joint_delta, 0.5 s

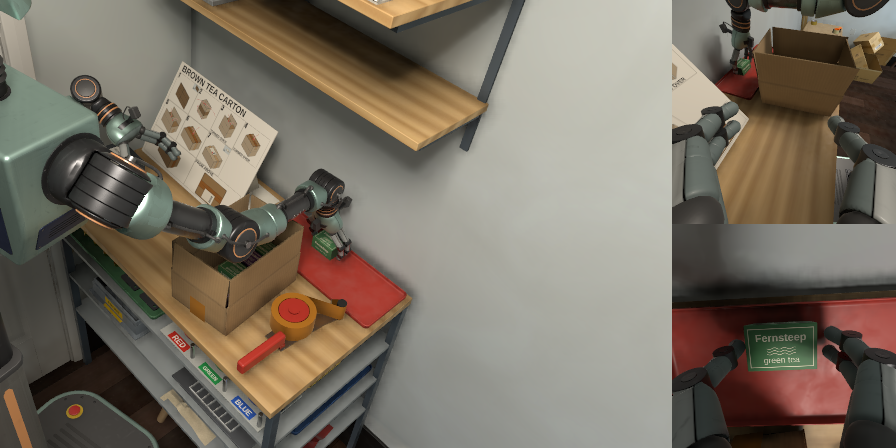R joints 41 11 47 8 -73 94, 671 -361 35, 25 -5 -97, -20 -98 0, 87, tips 0 -53 145, 12 52 147, -12 52 146. L joints 6 -2 114 59 -101 28, 444 25 224, 8 -86 -50, -100 -9 0, 99, tips 0 59 146, 12 -58 147, -12 -58 147. Torso joints 832. Base. Camera -431 -835 1178, 69 29 -67, 51 -84 16

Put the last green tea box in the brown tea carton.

R501500497500502499484t500502500i500491500m500491500 L500500500500500500501t500501500i500500500m500500500 B500500500
